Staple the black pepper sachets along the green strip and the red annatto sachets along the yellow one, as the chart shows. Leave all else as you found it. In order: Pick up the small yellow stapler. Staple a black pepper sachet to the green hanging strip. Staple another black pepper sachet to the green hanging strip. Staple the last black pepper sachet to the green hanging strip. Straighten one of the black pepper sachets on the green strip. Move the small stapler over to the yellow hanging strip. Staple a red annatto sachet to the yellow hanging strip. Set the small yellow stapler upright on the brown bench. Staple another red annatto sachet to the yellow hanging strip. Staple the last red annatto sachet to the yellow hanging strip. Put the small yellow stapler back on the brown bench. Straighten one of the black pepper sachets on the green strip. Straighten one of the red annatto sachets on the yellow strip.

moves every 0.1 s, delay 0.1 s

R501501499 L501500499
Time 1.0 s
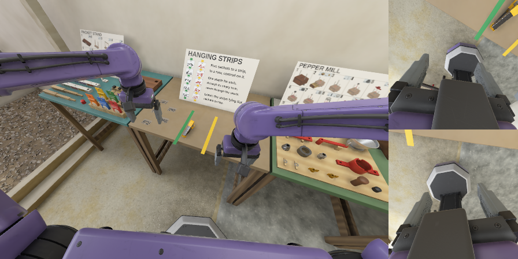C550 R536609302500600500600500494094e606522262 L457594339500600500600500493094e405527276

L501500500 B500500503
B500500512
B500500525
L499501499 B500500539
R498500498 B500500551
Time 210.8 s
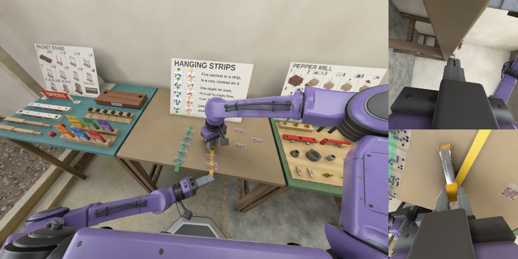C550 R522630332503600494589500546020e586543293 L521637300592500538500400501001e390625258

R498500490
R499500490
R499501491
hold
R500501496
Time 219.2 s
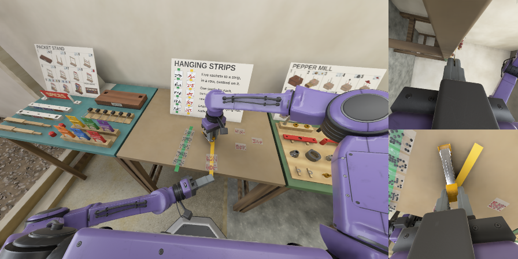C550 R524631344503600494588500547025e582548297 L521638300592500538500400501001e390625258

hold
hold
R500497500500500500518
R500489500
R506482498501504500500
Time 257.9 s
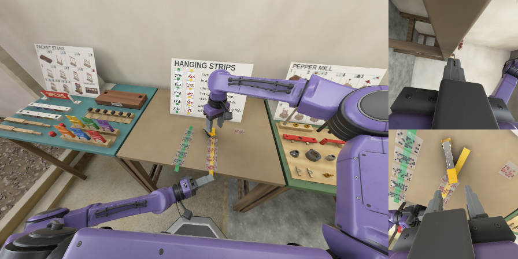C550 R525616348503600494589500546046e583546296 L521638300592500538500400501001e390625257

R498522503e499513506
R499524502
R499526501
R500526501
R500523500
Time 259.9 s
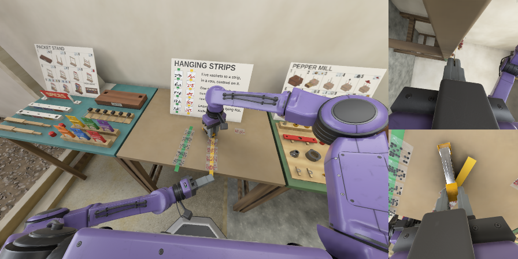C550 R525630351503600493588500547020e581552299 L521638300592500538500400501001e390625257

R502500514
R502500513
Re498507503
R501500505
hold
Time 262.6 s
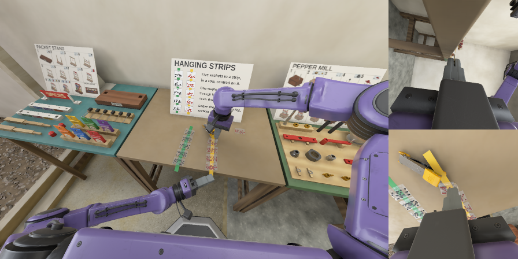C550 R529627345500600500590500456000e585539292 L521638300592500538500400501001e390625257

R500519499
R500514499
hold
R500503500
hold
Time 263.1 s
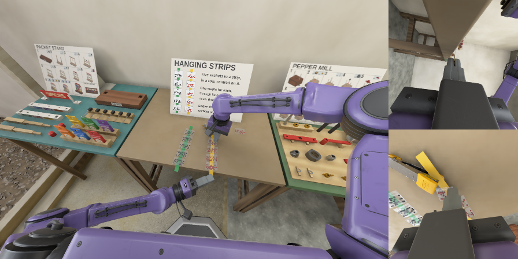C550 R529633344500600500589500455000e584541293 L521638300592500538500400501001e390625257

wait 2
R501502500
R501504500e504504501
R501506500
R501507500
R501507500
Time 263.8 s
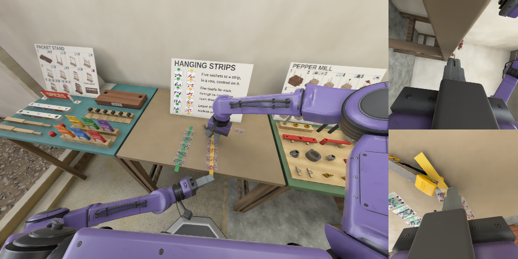C550 R529634344500600500589500455000e584542293 L521638300592500538500400501001e390625257

R501507499
R501507499
R501507499
R501506499
R501506500
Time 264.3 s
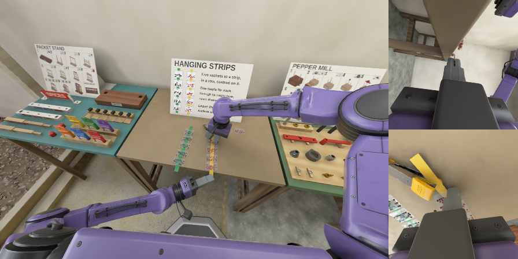C550 R530637344500600500589500455000e584543294 L521638300592500538500400501001e390625257

R501505500
R500505500
hold
hold
R500500500
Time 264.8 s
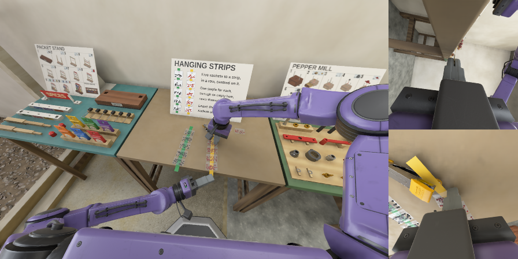C550 R530638344500600500589500455000e584544294 L521638300592500538500400500001e390625258

hold
hold
hold
hold
hold
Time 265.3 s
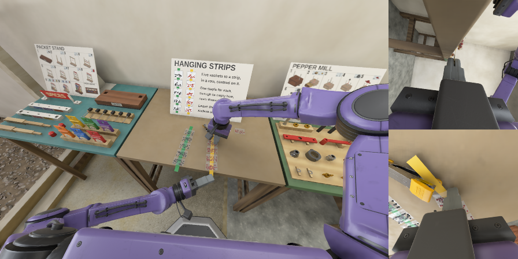C550 R530638344500600500589500455000e584543294 L521638300592500538500400501001e390625257

R501495500
R501489499
R498483499
R494479498
R489480497
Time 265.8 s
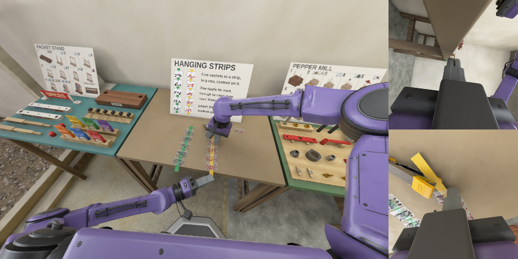C550 R529634344500600500589500455000e584541293 L521638300592500538500400501001e390625257

R488484497
R490489498
hold
hold
hold
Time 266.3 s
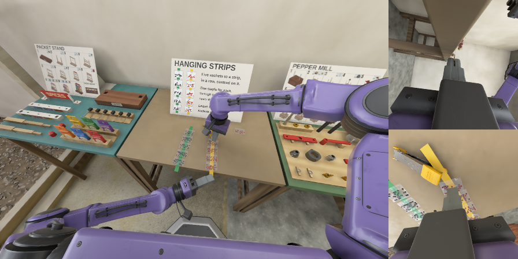C550 R526630343500600500589500455000e582539292 L521638300592500538500400501001e390625257

hold
R500502500500496500540
R499505501500493500540
R499507502500489500540
R498507502500489500531e504510505
R499506501500491500500e504509504
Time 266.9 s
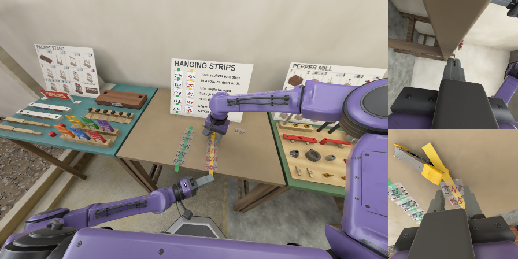C550 R526631343500600500592500461055e582540293 L521638300592500538500400501001e390625257

R499503501e503505502
hold
hold
hold
hold
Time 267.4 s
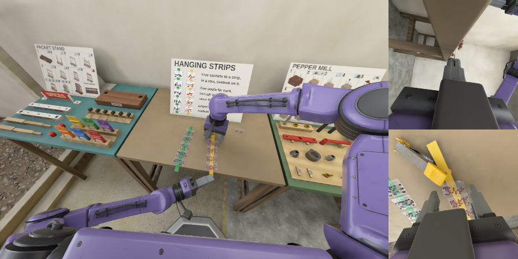C550 R525632344500600500594500467062e583542294 L521638300592500538500400501001e390625257

R500504500500500500497
R500509500
R500513500
R501515500501499500500
R500514500
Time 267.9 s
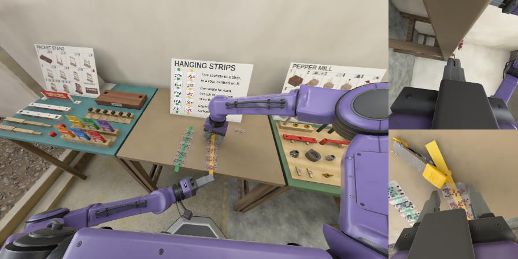C550 R525635344500600500595500467059e583543294 L521638300592500538500400501001e390625257

R500511499
R500507500500500500500
R500504500
hold
hold
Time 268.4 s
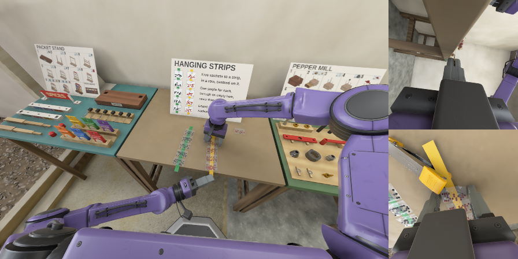C550 R525638344500600500595500468059e582544295 L521638300592500538500400501001e390625257

hold
R500500500500500500492
R500500501
R500500501500498500500
R500499501500496500500
R500499500500493500500
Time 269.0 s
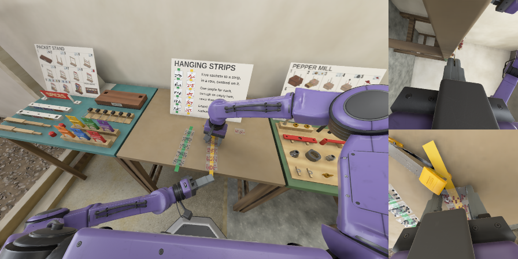C550 R525638344500600500595500468051e582545295 L521638300592500538500400501001e390625257

R500499500500492500500
R500500500500492500500
R500500500500492500500
R500500501500492500500e504506501
R500500500500492500500
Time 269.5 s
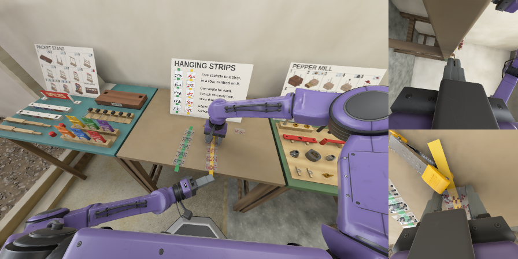C550 R525638344500600500598500478051e583545296 L521638300592500538500400501001e390625257

R500500500500492500500
R500500500500493500500
hold
R499500500500497500508
hold
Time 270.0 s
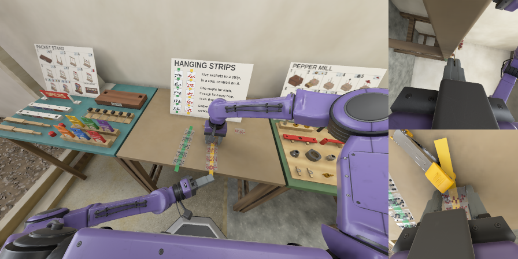C550 R525638344500600500599500487051e584546296 L521638300592500538500400501001e390625257

hold
hold
hold
hold
R500491501
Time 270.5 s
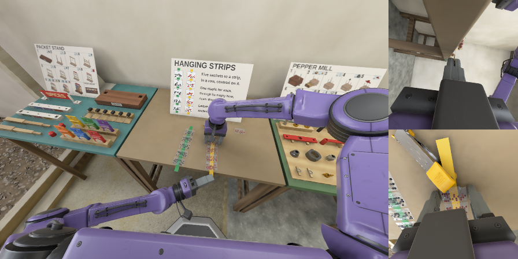C550 R525638344500600500599500488059e584546296 L521638300592500538500400501001e390625257

R500483503500498500500
R501480509499487500500
R501482515497474500500e500509505
R501487522496462499500e496519510
R501491527495456499500e492525513
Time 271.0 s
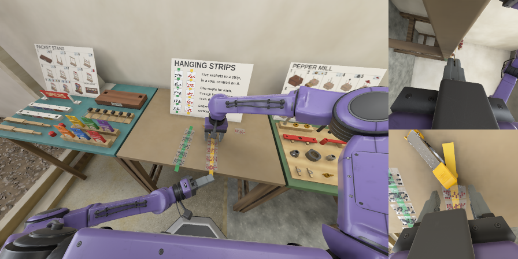C550 R525633347500600499600500502059e584547297 L521638300592500538500400500001e390625257

R501494525495460499500
R501496519496468499500
R500498511498480499500
R500499506
R500499503500496500500
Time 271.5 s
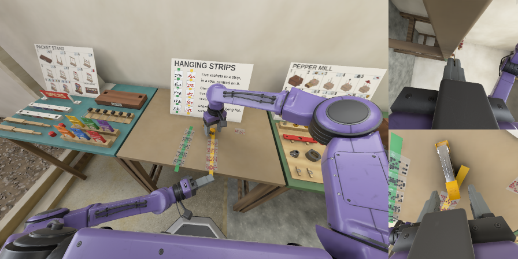C550 R525631354503600494589500545059e580554300 L521638300592500538500400501001e390625257

hold
R500500500
hold
R500500499500500500460
R500500500500500500460
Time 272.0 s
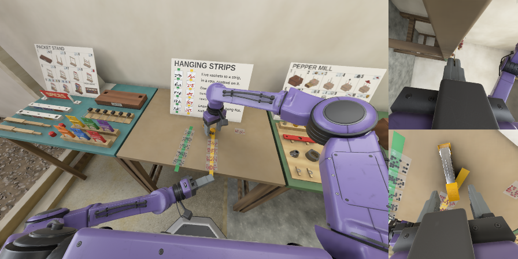C550 R525630355503600494588500547057e580554300 L521638300592500538500400501001e390625257

R500500500500500500460
R500500500500500500474
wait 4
R500500497
R499500494
R499500491
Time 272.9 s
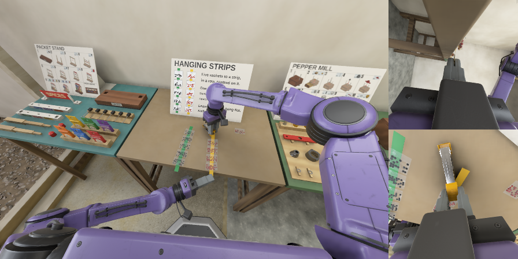C550 R525630355503600494588500547020e580554299 L521638300592500538500400501001e390625257

R499500490
R499500490
R499500490
R499500489
R499500490
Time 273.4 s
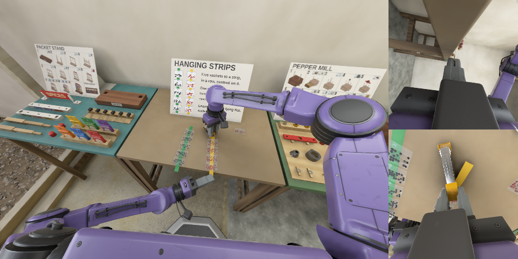C550 R525630351503600494588500547020e582552299 L521638300592500538500400501001e390625257

hold
R499500496
hold
hold
hold
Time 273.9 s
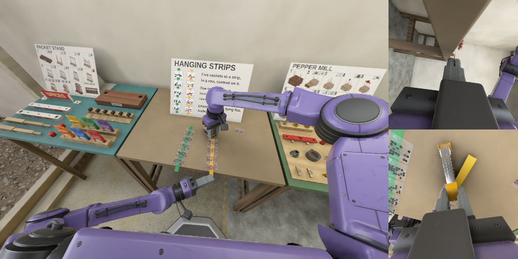C550 R525630349503600494588500547020e582551298 L521638300592500538500400501001e390625257

R500501500500501500512
hold
hold
R500500500
R500498500
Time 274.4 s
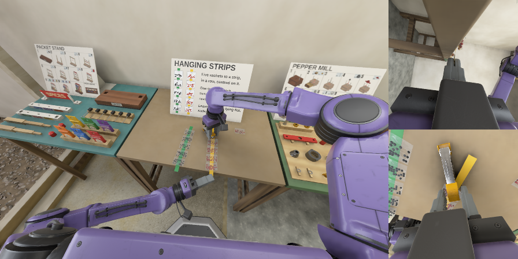C550 R525631349503600494589500546032e582551298 L521638300592500538500400501001e390625257

R500491500
R499482502e500495498
R497468507e496490497
R496457511e492488497
R494456513e488488498
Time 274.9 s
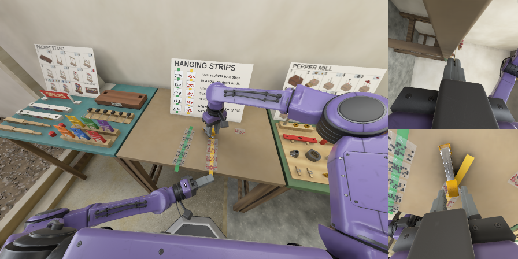C550 R524623350503600494589500546032e581549297 L521638300592500538500400501001e390625257

R495463512
R496477508
R498487505
hold
R500498501500499500468
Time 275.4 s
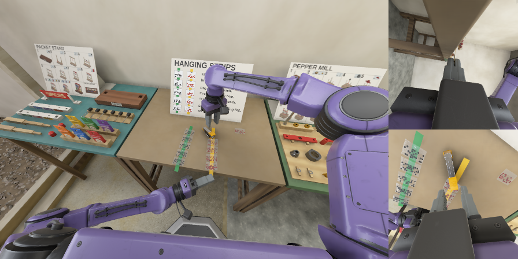C550 R523613354503600494589500546032e578546297 L521637300592500538500400501001e390625257

hold
hold
hold
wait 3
R503510496500501499500
R512558479e520516502
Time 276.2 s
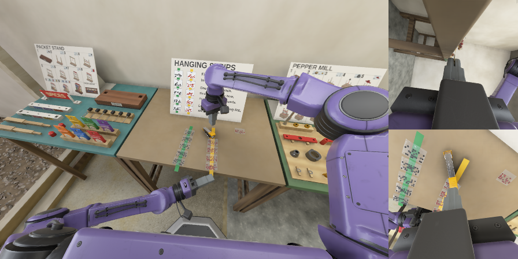C550 R523614354503600494588500547000e578546297 L521637300592500538500400501001e390625257

R518595464e531529503
R507547482e515514502
R490466510e488490499
R488429514
R496442500
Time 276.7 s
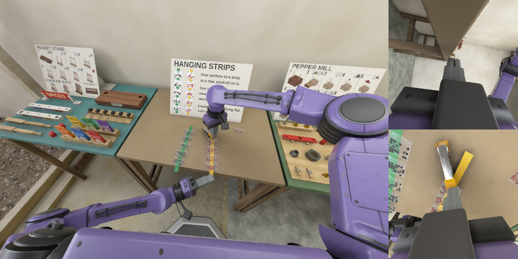C550 R524621351504600494589499546000e581548297 L521638300592500538500400501001e390626257

R505470488
hold
hold
R501499499
hold
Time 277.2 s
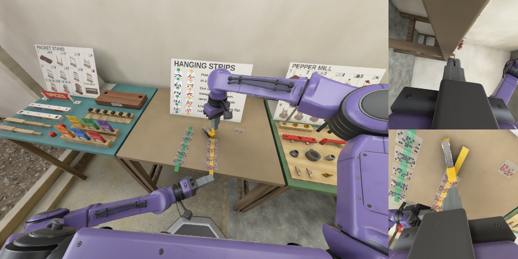C550 R525614348504600494589499546000e583544295 L521638300592500538500400501001e390626257

hold
hold
hold
R499505500500499500540
R499510501500499501540
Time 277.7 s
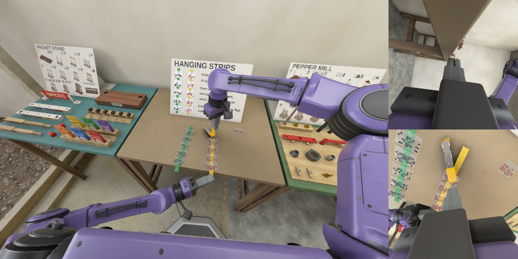C550 R525614348504600494589499546010e583544295 L521638300592500538500400501001e390626257

R499516501500499501536
R499519502
R499521502
R499522502e500512505
R499524502e501514505
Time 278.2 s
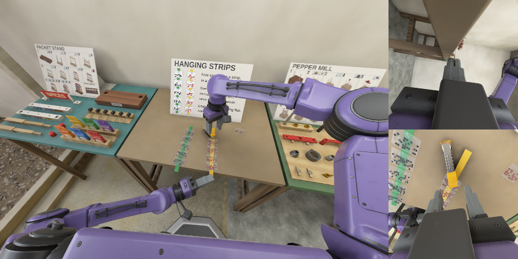C550 R525621348503600494588500547046e583547296 L521638300592500538500400501001e390626257

R500526501
R500525501
R500523500
R500516500
hold
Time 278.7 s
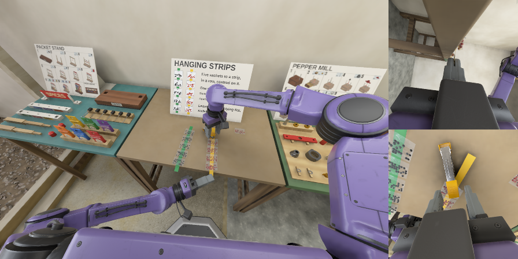C550 R525629349503600494588500547046e583551298 L521638300592500538500400501001e390625257

hold
hold
hold
R500500500500500500460
R500500500500500500460
R500500500500500500463
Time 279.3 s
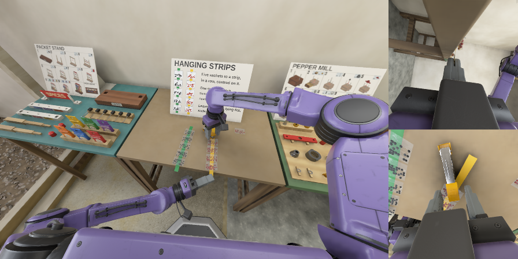C550 R525630349503600494588500547022e583551298 L521638300592500538500400501001e390625257

hold
hold
hold
R500500505500498500500
R501499511500496500500
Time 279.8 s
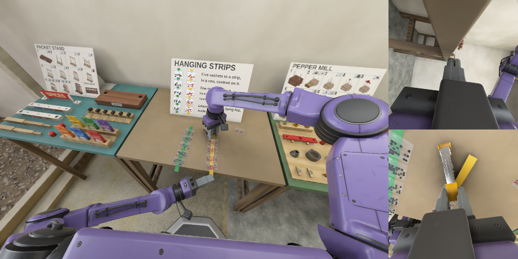C550 R525630349503600494588500547020e583552298 L521638300592500538500400501001e390626257

R502499518500493500500
R502499523500491500500
R502500525501489500500
R502500525501488500500
R502500525501488500500e489515507
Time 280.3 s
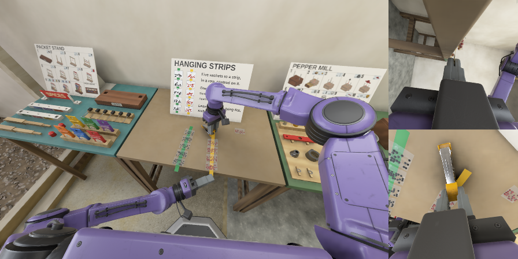C550 R525630357504600494582500557020e579555300 L521638300592500538500400501001e390625257

R503500525500489500500
R503500523500491500500
R502501519500493500500
R501501512
hold
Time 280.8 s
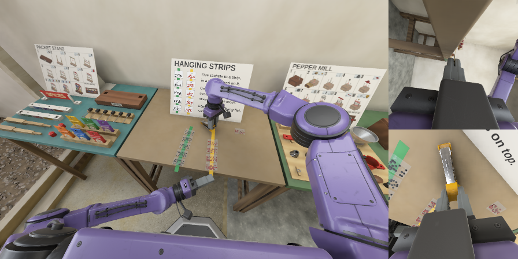C550 R526631365504600494575501566020e574560303 L521638300592500538500400501001e390626257

R501500503501499500500
hold
hold
hold
R500500500500500500524
hold
